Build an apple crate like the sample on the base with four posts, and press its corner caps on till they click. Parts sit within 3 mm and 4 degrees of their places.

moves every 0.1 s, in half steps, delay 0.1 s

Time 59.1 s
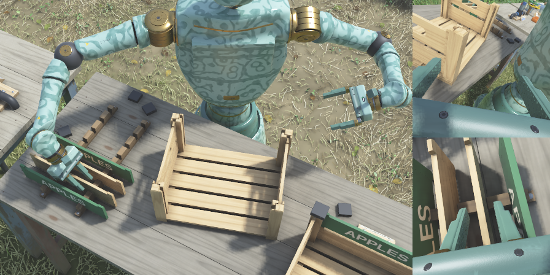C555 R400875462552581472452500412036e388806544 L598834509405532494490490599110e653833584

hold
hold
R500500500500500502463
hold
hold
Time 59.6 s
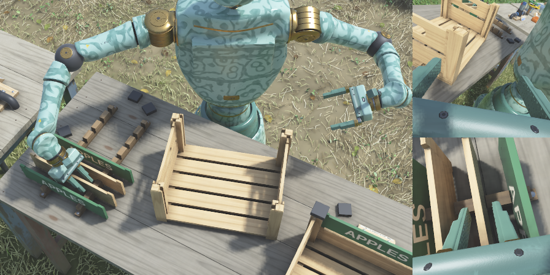C555 R400877462551581472452500412017e388807543 L598834509405532494490490599110e653833584

R500498502
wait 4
R500496502
hold
hold
hold
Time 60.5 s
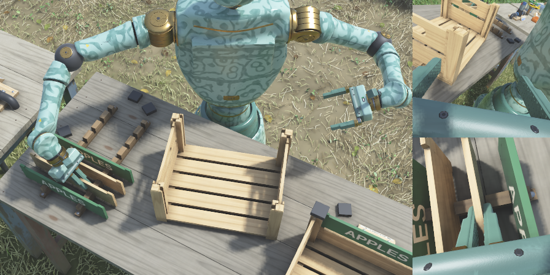C555 R400877462551581472452500412008e388807544 L598834509405532494490489599110e653833584

R500470502
R500438502
R500412500
R501398498
R513396495
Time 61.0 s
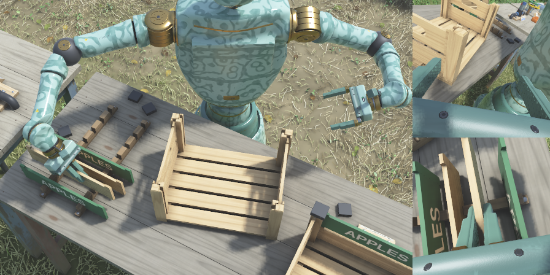C555 R400862462551581472452500412008e387804547 L598834510405532494490490599110e653833584

R529398491501496498500
R548408486500494500500
R565416480500494500500
R573420478500494500500
R577422479500494500500e511474470
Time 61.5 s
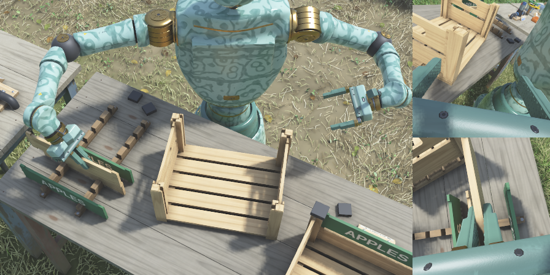C555 R412836459552581474455500411008e387799546 L598834510405532494490490599110e653833584

R581428478500494498500e516472463
R585434477500492498500e520472456
R589444476500492500500
R594452473500492500500
R596462472500492500500
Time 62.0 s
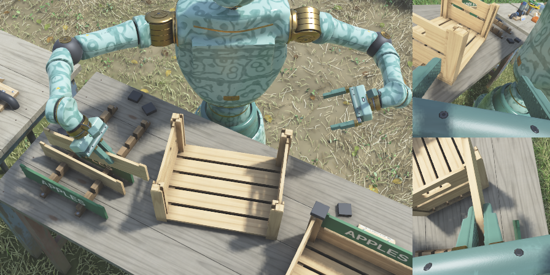C555 R435819452554581478461501408008e392792535 L598834509405532494490489599110e653833584

R601470473498492500500
R602476473498492499500
R602484473500492498500
R602492473500492500500
R604496472500492500500
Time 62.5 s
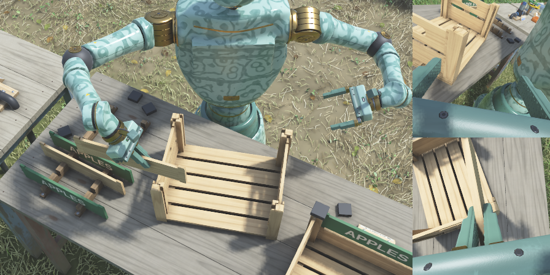C555 R464812445556581482469501405008e403787520 L598834509405532494490490599110e653833584

R604498472498494500500
R604500472498494500500
R602500473498492499500
R604500472500492498500
R604500470500494500500
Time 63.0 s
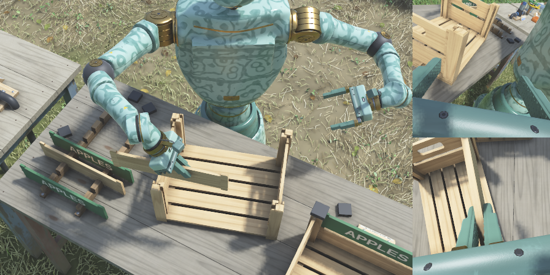C555 R493812437557581486476501403008e422785505 L598834509405532494490489599110e653833584

R604502470498496500500
R602508471498496500500
R595514475498496500500
R569528481498496500500
R536536489
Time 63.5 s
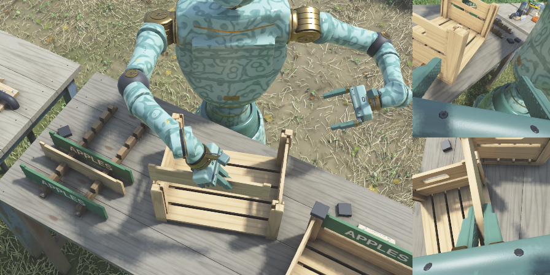C555 R521815429557581490481501402008e449785495 L598834509405532494490489599110e653833584

R511526495
hold
R499498502500498500500
hold
hold
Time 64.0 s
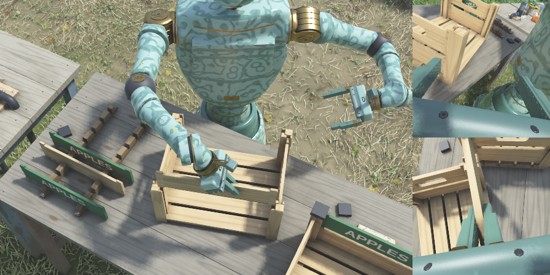C555 R524820428558581490482500402008e453788494 L598834509405532494490490599110e653833584

hold
hold
R501518506
R502538510
R501540506500502500500
R499532502
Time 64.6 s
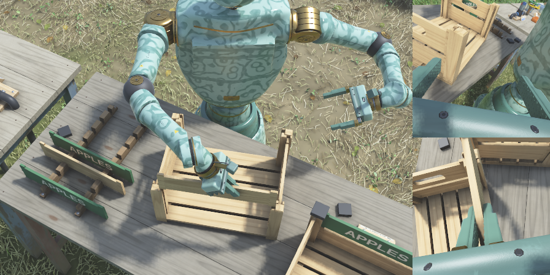C555 R524825429558581490482500402008e452790494 L598834509405532494490489599110e653833584

R499536502
R499550502
R500578502
R502596501
R500604502
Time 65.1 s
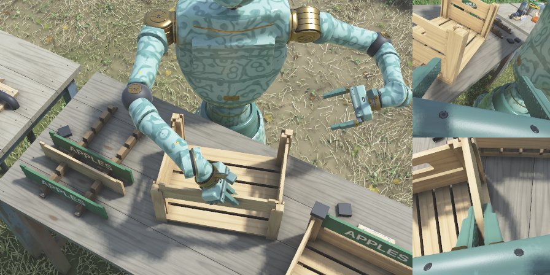C555 R524841429558581489481500402009e450798493 L598834509405532494490490599110e653833584

R500604502
R501598504
R501590504
R501568504
R499544502
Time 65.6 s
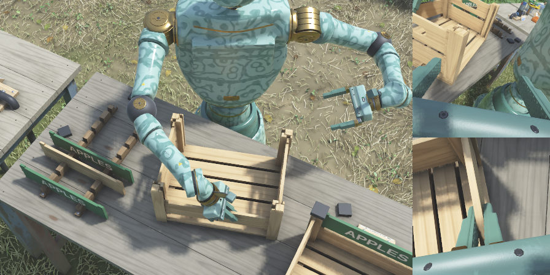C555 R524868429558581489482500402009e451813494 L598834509405532494490489599110e653833584

R499518502
R500504502500500500500
hold
hold
R500502502502500500525
hold
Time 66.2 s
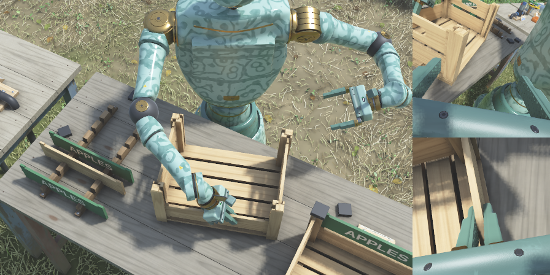C555 R524871429557581489482499402008e452816494 L598834510405532494490490599110e653833584

hold
hold
R498482500
R498458500
R491434504500502500500
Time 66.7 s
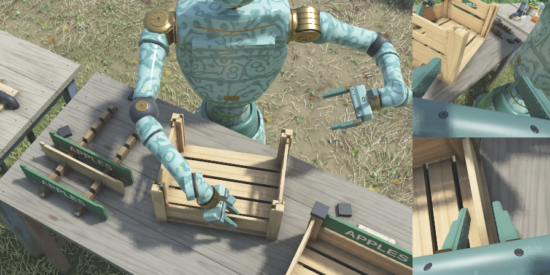C555 R524868429558581489481500402033e452814494 L598834509405532494490489599110e653833584

R474420511500504500500e453448501
R450420516500504500500
R432428523500504500500
R421438530500506500500
R415442531502506500500
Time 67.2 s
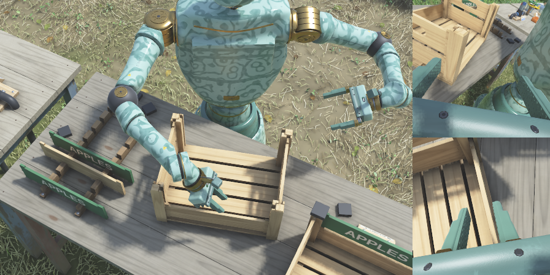C555 R510848434557581486477499403033e433802498 L598834509405532494490489599110e653833584

R413444532502506500500
R413448532502506500500
R411452532500506500500
R407458533500508500500
R404466536502508500500
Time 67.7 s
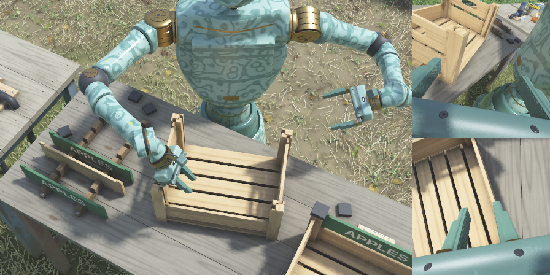C555 R488835442556581482471499404033e415797507 L598834509405532494490489599110e653833584

R402476536502508500500
R402488536502508501500
R402498536502508501500
R400508537500510500500
R400520537500510500500
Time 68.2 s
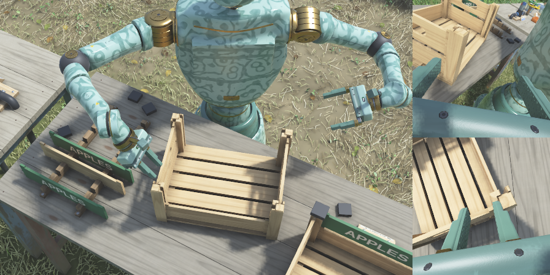C555 R462832452554581478463500407033e398796525 L598834509405532494490489599110e653833584

R404530536502508500503
R408538535502506500500
R412544534500506500500
R412548534500506502500
R414548534502506501500
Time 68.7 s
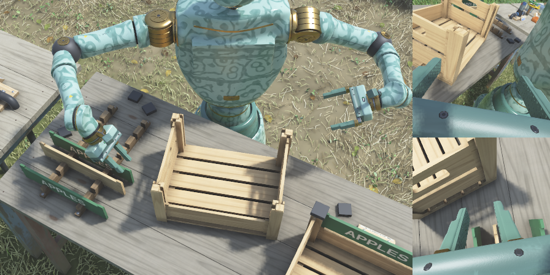C555 R436842461553581474456500410036e388800544 L598834509405532494490490599110e653833584

R414548534500506500500
R421544530500506500500
R438534524
R461522516
R485510506500502500500
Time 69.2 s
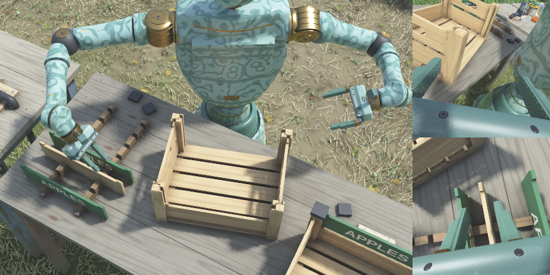C555 R415853469552581472452500412036e385802556 L598834510405532494490490599110e653833584

R499502502
hold
R500498500
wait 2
R500500498
hold
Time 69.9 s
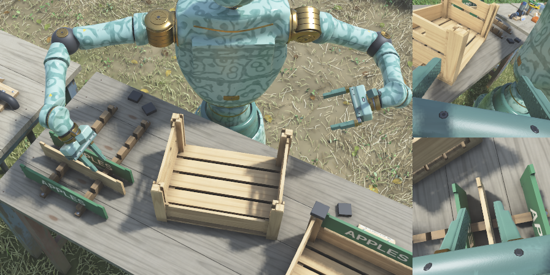C555 R414854469551581471451500413036e384802557 L598834510405532494490490599110e653833584

hold
hold
R492512508
R479528515
R468546520
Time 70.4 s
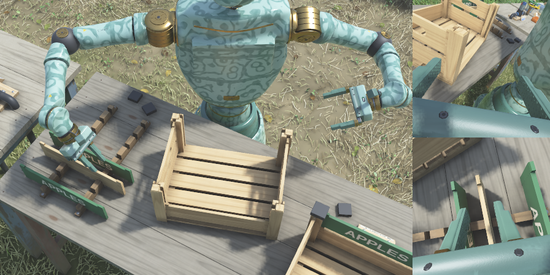C555 R413856470551581472451500413036e384802557 L598834509405532494490490599110e653833584

R464562521
R473570517500498500500
R486568510
R495554505
R499536502
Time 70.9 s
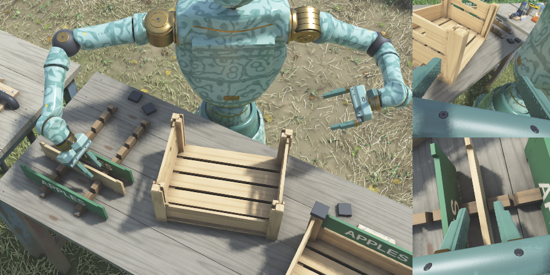C555 R406873474552581472452500412036e384804557 L598834509405532494490489599110e653833584

R500518502
hold
hold
R500498500500500500463
hold
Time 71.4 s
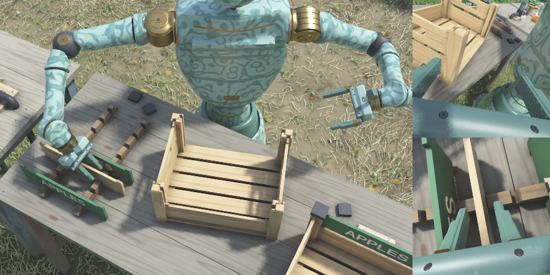C555 R406877474552581472452500412034e385805556 L598834510405532494490490599110e653833584

hold
hold
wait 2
R500472502
R500440500
R502412500
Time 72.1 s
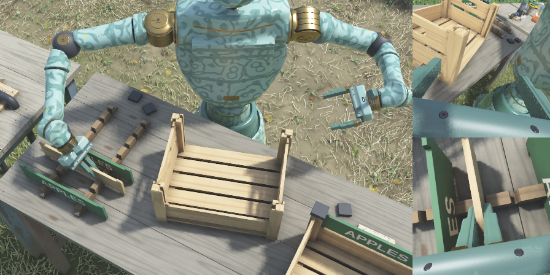C555 R406873474551581472452500412008e384804558 L598834509405532494490489599110e653833584

R504396499
R517394502
R534400504500496500500
R558414508500494500500
R575424510500494500500
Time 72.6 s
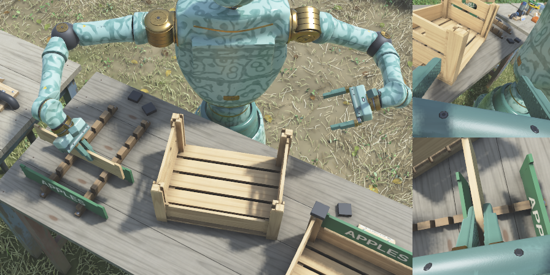C555 R410848474552581472453500412008e384801562 L598834510405532494490490599110e653833584

R583430512500494500500
R588434515500494500500
R591440517500492498500
R595446516500492498500
R598454515501492498500e505488464 Le500500502
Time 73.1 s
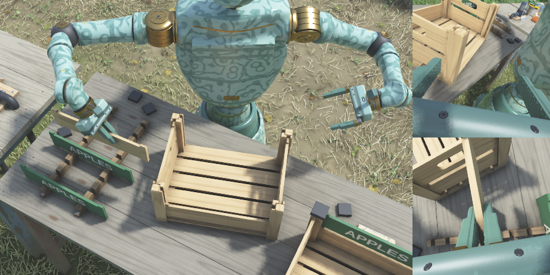C555 R433829478553581475458499409008e384799560 L598834510405532494490490599110e653833584

R601460516500492500500
R603466518500492500500
R606472519500490498500
R605476517500490498500
R607482517500492500500
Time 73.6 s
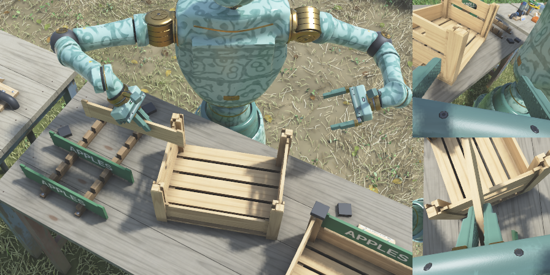C555 R461819483555581480465500406008e387796548 L598834510405532494490490599110e653833584

R608486519500492500500e530478431
R608488519500492498500e540474428
R608490519500492498500
R607492517500492498500
R610492518500492498500
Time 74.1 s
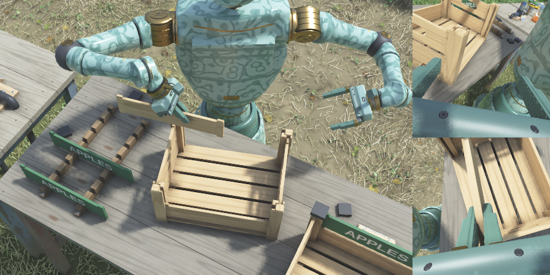C555 R494816489556581484473500404008e400789523 L598834510405532494490490599110e653833584

R610490518498494500500
R608490519498494500500
R610492518500494498500e590474437
R609498516500494498500e595478444
R603506516500494498500e591484453
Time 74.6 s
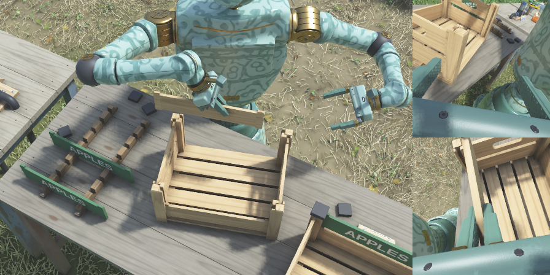C555 R523814494557581488479500402008e424782504 L598834509405532494490489599110e653833584

R575522512500496498500
R541534506500496498500
R515524502
R504508501
hold
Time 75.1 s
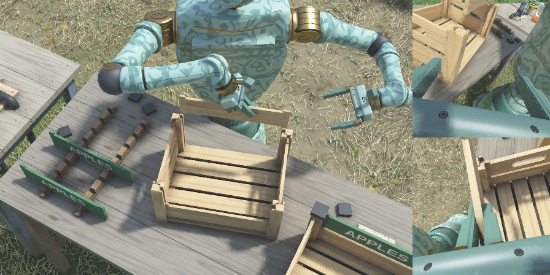C555 R538819497558581490482500402008e434783499 L598834509405532494490489599110e653833584

hold
R493518506500500502500
R490538511
R494538508
R497532503
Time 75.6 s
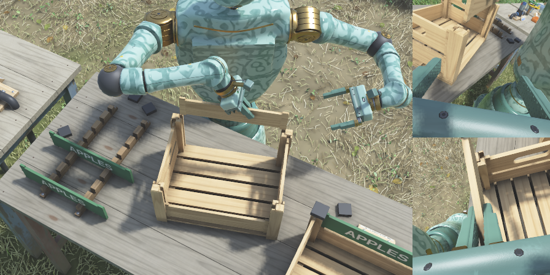C555 R537824498558581490482500402008e433785499 L598834509405532494490489599110e653833584

R499538502
R499550502
R499574502
R499594502
R499602502
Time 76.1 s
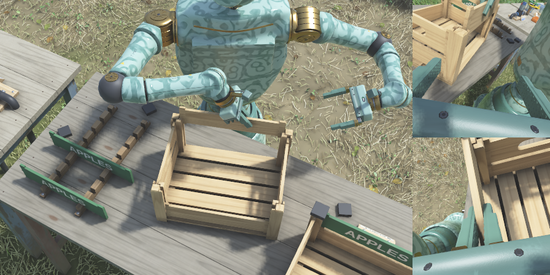C555 R537838498558581490482500402008e433794498 L598834509405532494490490599110e653833584

R499604502
R499600502
R499592504e505552503
R499568504
R499544504
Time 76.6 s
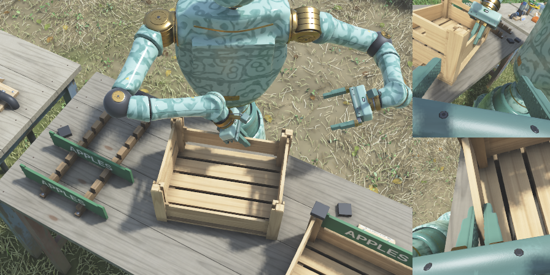C555 R537866498558581489482500402009e434811498 L598834509405532494490489599110e653833584

R499522502
R499506502500500500500
hold
hold
R499500502500500502525
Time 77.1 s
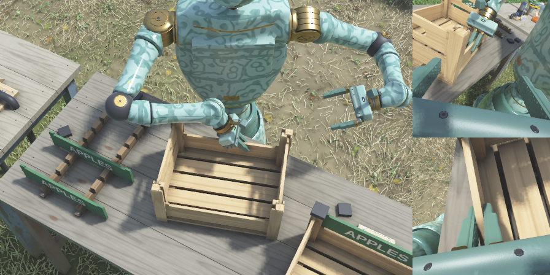C555 R536872498558581489482500402009e434815499 L598834509405532494490489599110e653833584

hold
hold
hold
R500484500
R500460500
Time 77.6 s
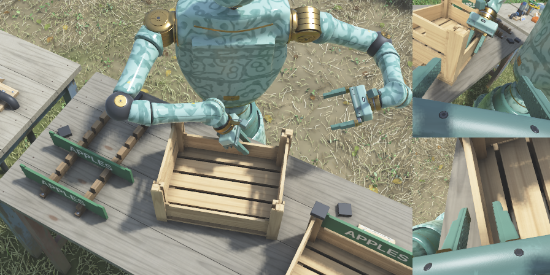C555 R536872498558581490482500402034e434815499 L598834510405532494490490599110e653833584

R491438496500502500500
R472424488500504500500
R448428480500504500500
R425442471500504500500
R412454468500504500500
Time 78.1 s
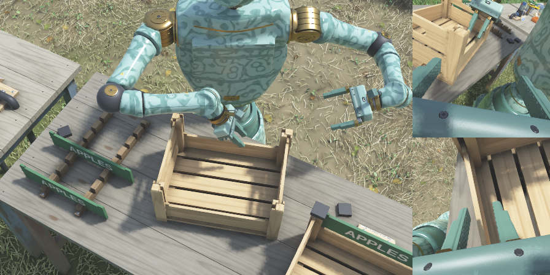C555 R530856496557581488480500402034e427804501 L598834509405531494490490599110e653833584

R409460467500504500500e417470557
R409462467502504500500e421474563
R407464465502506500500
R407466465500506500500
R407466465500506498500
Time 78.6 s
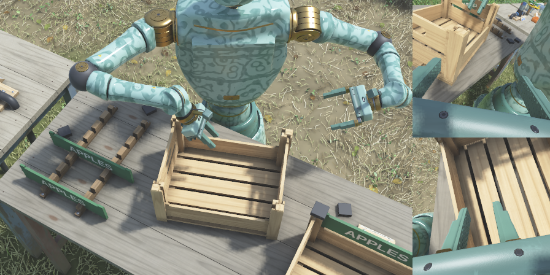C555 R505844486557581485475500403034e405797517 L598834510405532494490490599110e653833584

R405470464500508498500
R405476464500508500500
R405480464500508500500
R405486464500508500500
R403494464500508500500
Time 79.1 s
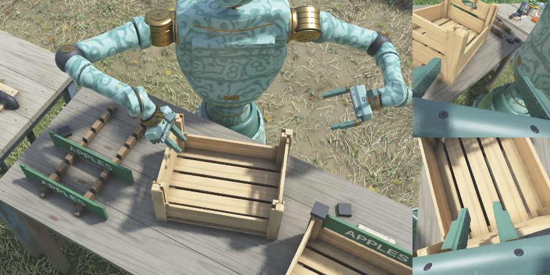C555 R479837476557580481468500405034e393797534 L598834510405532494490490599110e653833584

R403500464500508500500
R403506464500508500500
R405512464500508500500
R405518464500506500500
R405522466500506498500
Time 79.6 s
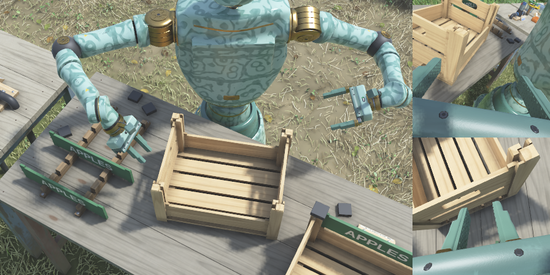C555 R452837466557579476461500408034e388799543 L598834510405532494490490599110e653833584

R405528466500508500503
R407532465500508500500
R407532467498506500500e503500489
R407532467498506500500
R407530465500506500500
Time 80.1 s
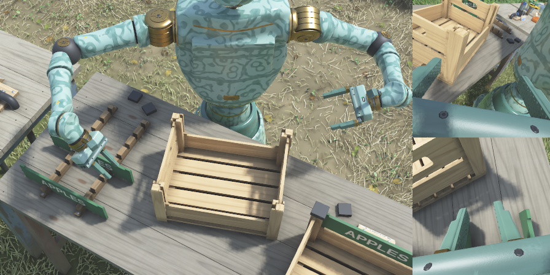C555 R426845456556578473456500410037e388800543 L598834509405532494490490599110e653833584

R409532467500506500500
R420528468
R436524475500504500500
R459516483
R484506494
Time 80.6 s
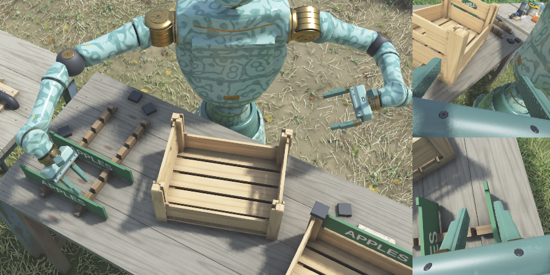C555 R402853448556577470452501412037e393803533 L598834509405532494490490599110e653833584

hold
R500498500499500502500
hold
hold
R491514506
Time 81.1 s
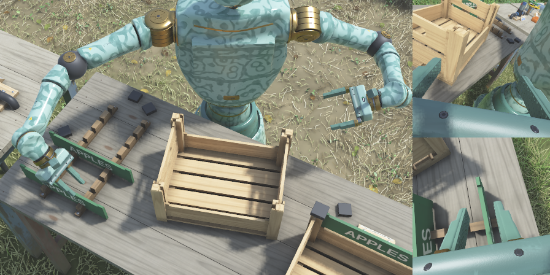C555 R400853447555578469452500412037e394803531 L598834509405532494490490599110e653833584

R481532513
R473550517
R469562518
R479568513
R490568509
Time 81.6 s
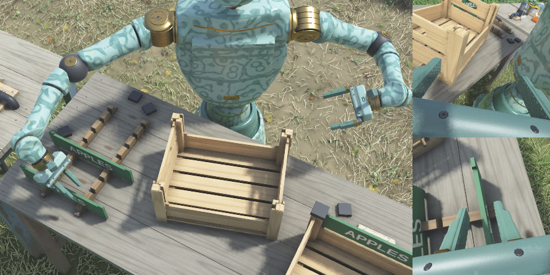C555 R395864450555578469452500412037e394807531 L598834510405532494490490599110e653833584

R495554505500500500500
R499536502
R500518500
R500504500
hold
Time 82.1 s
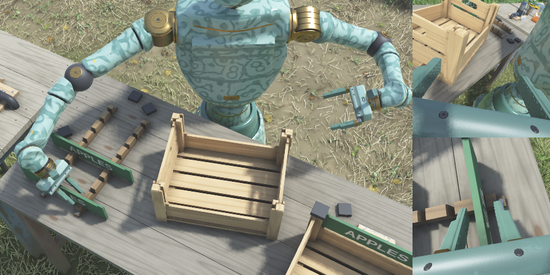C555 R393877451555578469452500412037e397814528 L598834509405532494490490599110e653833584

R499498502500500500463
hold
R500500500
hold
hold
